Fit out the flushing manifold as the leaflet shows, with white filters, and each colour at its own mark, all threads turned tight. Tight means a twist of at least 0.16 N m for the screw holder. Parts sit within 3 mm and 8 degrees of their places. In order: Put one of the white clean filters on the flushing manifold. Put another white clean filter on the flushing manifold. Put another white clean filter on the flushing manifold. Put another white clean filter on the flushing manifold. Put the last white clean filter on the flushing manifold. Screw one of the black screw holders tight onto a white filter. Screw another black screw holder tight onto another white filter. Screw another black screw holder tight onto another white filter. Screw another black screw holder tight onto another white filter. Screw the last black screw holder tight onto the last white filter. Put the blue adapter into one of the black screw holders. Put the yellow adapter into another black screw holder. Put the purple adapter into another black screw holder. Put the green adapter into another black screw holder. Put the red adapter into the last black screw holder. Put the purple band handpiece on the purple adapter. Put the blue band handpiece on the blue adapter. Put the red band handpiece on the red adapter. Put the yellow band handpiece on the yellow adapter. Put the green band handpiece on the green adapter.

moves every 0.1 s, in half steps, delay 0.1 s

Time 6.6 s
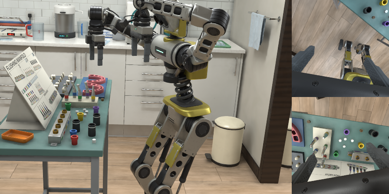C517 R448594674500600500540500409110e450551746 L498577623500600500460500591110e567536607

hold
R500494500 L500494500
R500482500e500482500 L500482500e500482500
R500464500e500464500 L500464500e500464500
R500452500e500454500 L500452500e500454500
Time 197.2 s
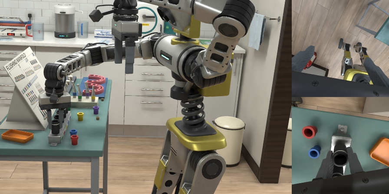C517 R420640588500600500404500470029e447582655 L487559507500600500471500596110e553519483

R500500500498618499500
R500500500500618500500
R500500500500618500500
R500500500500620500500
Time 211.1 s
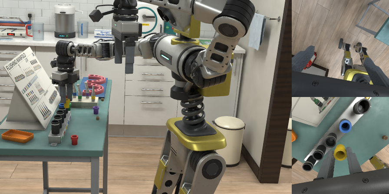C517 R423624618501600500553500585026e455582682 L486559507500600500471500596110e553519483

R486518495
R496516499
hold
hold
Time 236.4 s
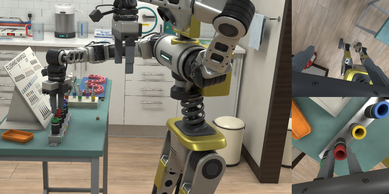C517 R419630602500600500553500585026e450583667 L487559507500600500471500596110e553519483

R500516500
R500512500
R500508500
hold
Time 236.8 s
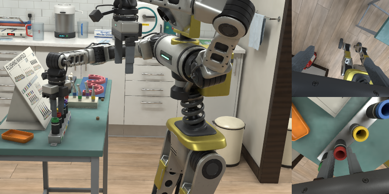C517 R419633602500600500553500585026e450584667 L487559507500600500471500596110e553519483

R500502500500500500513
hold
hold
hold
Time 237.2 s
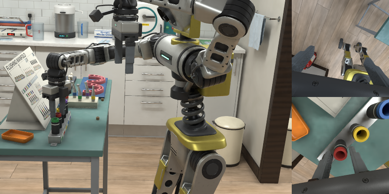C517 R419633602500600500553500585039e450584667 L487559507500600500471500596110e553519483

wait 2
R500480503498498499500
R502460513
R505454539500494500500
R510458570500488500493
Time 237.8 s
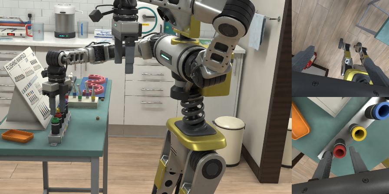C517 R419629603500600500552500585039e450583669 L486559507500600500471500596110e553519483

R511464590500484500500
R513472600500482500500
R514478603500482500500
R514482603501484498500
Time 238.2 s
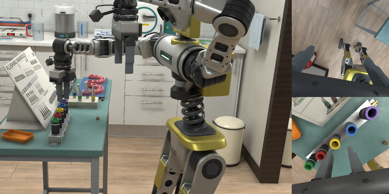C517 R422621621500600499543501591032e456578684 L487559507500600500471500596110e553519483

R515484604501484498500
R515486604501482498500
R514490605500482500500
R514492605500482500500
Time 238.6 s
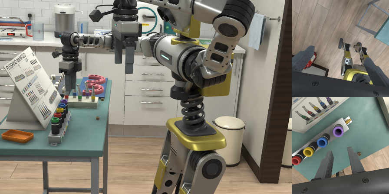C517 R426618644500600500530500595032e469575701 L487559507500600500471500596110e553519483

R514492605500482500500
R515494604501482498500
R514494603501482498500
R515498604500482500500
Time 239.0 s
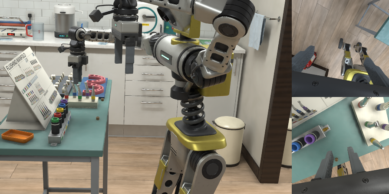C517 R429616667500600500517500599032e485570713 L487559507500600500471500596110e553519483

R514500605500482500500
R515504604500482500500
R512510596500484500500
R510518583502486501500e536490510
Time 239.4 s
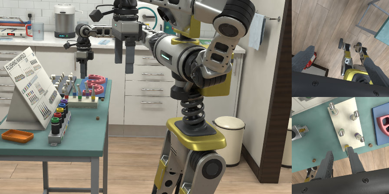C517 R433616690500600499504501600032e499564718 L487559507500600500471500596110e553519483

R508524552
R504526522500496500500
R500518506
hold
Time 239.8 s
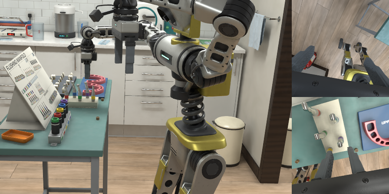C517 R435621702500600499497501600032e505562720 L487559507500600500471500596110e553519483

R500500500
hold
R500504500
R501522498
R501542498
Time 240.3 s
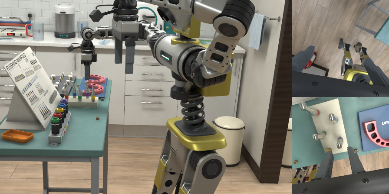C517 R435622702500600499496501600032e505562720 L487559507500600500471500596110e553519483

R500562500
R500572500502500501500
R500568500
R501556498
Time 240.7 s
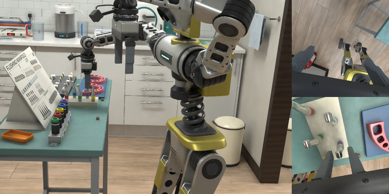C517 R435634702500600500496500600032e503563719 L487559507500600500471500596110e553519483

R500538500
R500522500
R500510500
hold
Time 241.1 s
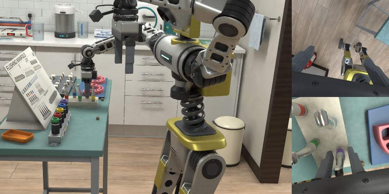C517 R435643702500600500496500600032e501564719 L487559507500600500471500596110e553519483

hold
R500498500500500500468
hold
hold
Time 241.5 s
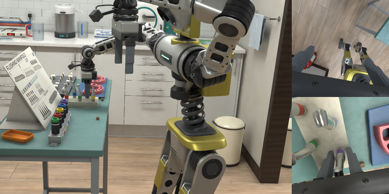C517 R435643702500600500496500600018e501564719 L487559507500600500471500596110e553519483

R500500500
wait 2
R500482500
R500466500
R500460500
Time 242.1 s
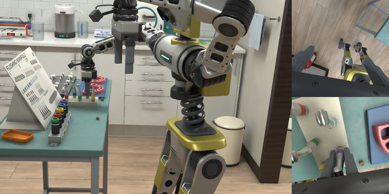C517 R435641702500600500496500600017e501564719 L486559507500600500471500596110e553519483

R500464500
R500478500
hold
hold
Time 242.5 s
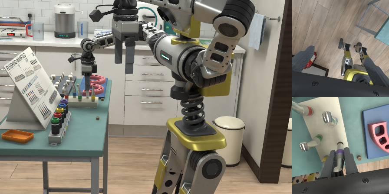C517 R435635702500600500496500600017e503563719 L487559507500600500471500596110e553519483

R500480482500512500500
R503462460500528500500
R504454432500548500500
R501454411498564499500
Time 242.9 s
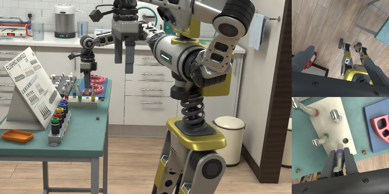C517 R435630696500600500511500599017e503563719 L487559507500600500471500596110e553519483

R495458400500574497500
R488462396501578498500
R476466397500580500500
R468470397500580500500
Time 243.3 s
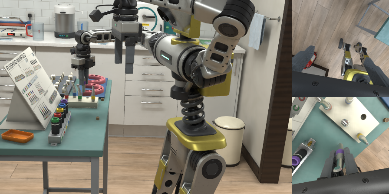C517 R433621674500600501562499579017e494567717 L487559507500600500471500596110e553519483

R461476399500580500500e410524448
R453482402500580500500e412518439
R449492413499576502500e421516436
R453504427500566500500e437514442
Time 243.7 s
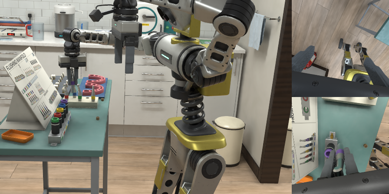C517 R424616653501600500595499531017e475572706 L486559507500600500471500596110e553518483

R467516455500542500500
R485524481499518502500
R495518496
hold
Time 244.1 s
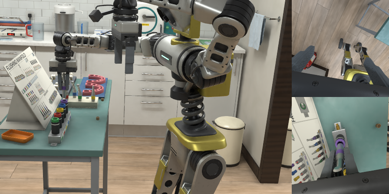C517 R417620644500600500600500505017e465575697 L486559507500600500471500596110e553519483

R500500500500500500500
hold
R502502501
R502506501
R501510498
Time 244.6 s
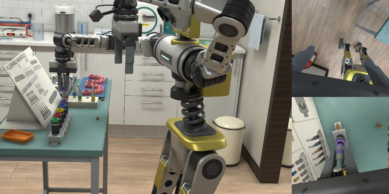C517 R417620644500600500600500504017e465575697 L487559507500600500471500596110e553519483

R500510500
R500510500
R500510500
R500510500
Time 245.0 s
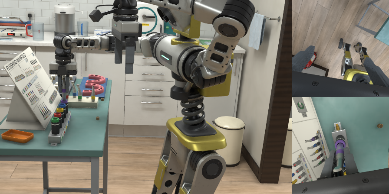C517 R418622644500600500600500505017e466576697 L487559507500600500471500596110e553519483

R500506500
hold
hold
R500506500
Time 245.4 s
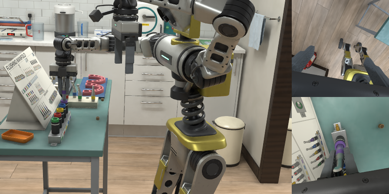C517 R418624644500600500600500505017e466576697 L487559507500600500471500596110e553519483

R500514500
R500520500
R500522500
R500520500
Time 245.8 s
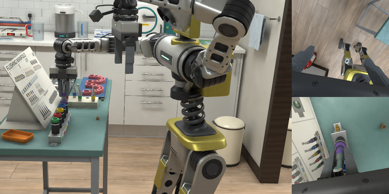C517 R418627644500600500600500505017e466577698 L487559507500600500471500596110e553519483

R500514500
R500510500
R500508500
hold
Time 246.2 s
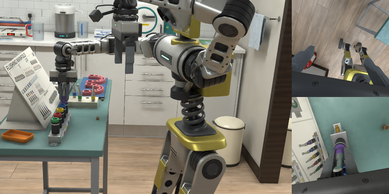C517 R418630644500600500600500505017e466578698 L487559507500600500471500596110e553519483

R500502500500500500513
hold
hold
hold
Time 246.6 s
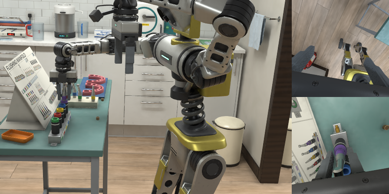C517 R417630644500600500600500505030e466578697 L486559507500600500471500596110e553519483

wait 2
R500474500
R500446500
R500420500
R500410500
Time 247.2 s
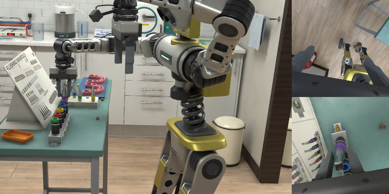C517 R417625644500600500600500505030e466577698 L486559507500600500471500596110e553519483

R500422506500494500500
R500444518500486500500
R500466548500462500500
R499482579500438500500
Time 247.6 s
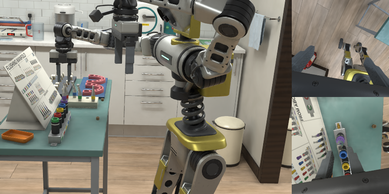C517 R418608646500600500600500510030e465572697 L487559507500600500471500596110e553519483

R501498599500424500500
R503508606500416500500
R501514608500414500500
R500518606502416501500
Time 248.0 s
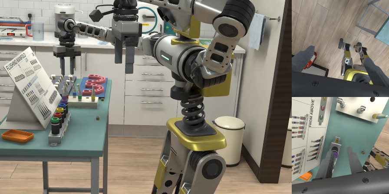C517 R418607666500600499581500559030e475570707 L487559507500600500471500596110e553519483

R500524603502416501500
R501530602500418500500
R501536596500422500500
R501542584502432501500
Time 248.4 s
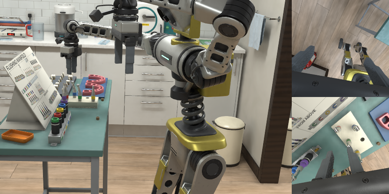C517 R419612689500600499531501595030e486569713 L487559507500600500471500596110e553519483

R499542552502456501500
R500536524502480501500
R499520507
hold
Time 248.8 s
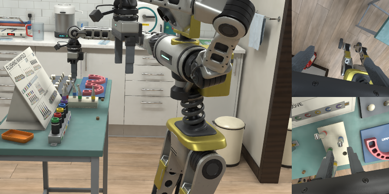C517 R419621701500600500497500600030e490568715 L487559507500600500471500596110e553519483

hold
hold
R501522498
R501546498
R501564498
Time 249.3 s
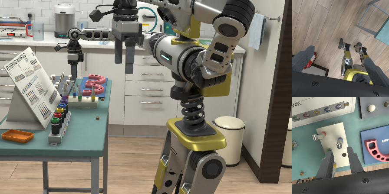C517 R419623701500600500497500600030e490568715 L487559507500600500471500596110e553519483

R500570500
R500568500
R498556499500500500500
R500538500
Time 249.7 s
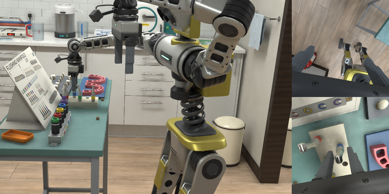C517 R419638701500600500497500600030e489570715 L487559507500600500471500596110e553519483

R500522500
R500510500
hold
R500500500
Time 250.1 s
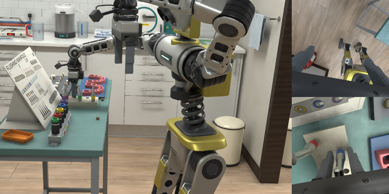C517 R419644701500600500497500600030e488572714 L487559507500600500471500596110e553519483

R501500498500500500470
hold
hold
hold
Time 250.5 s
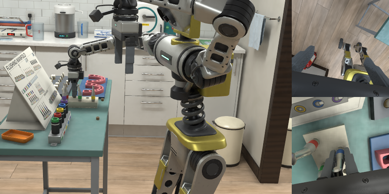C517 R419644701500600500497500600017e488572714 L487559507500600500471500596110e553519483

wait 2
R500482500
R500466500
R500458500
R499464502
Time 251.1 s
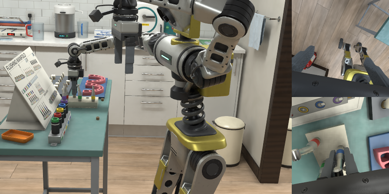C517 R419640701500600500497500600017e489571714 L486559507500600500471500596110e553519483

R499478502
R500492500
hold
hold
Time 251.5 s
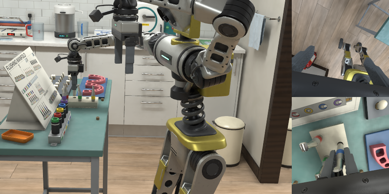C517 R419635701500600500497500600017e489570715 L487559507500600500471500596110e553519483

R498474499
R500446494500504500500
R498424475500516500500
R495416451500530500500
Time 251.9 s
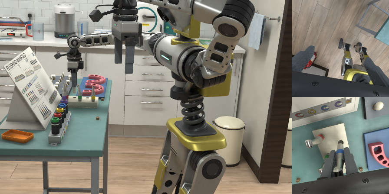C517 R419629701500600500498500600017e490569715 L486559507500600500471500596110e553519483

R487424427498546499500e462500483
R479442412500556497500e447504472
R471458403501560498500e437502463
R467468399500564500500e432504453
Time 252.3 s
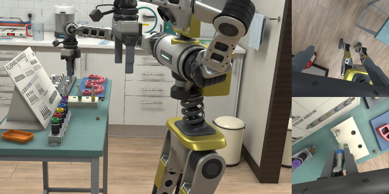C517 R416613686500600500529500596017e483569711 L487559507500600500471500596110e553519483

R468476397500566500500
R473486394500568500500
R482494391499568502500
R494500391500568500500
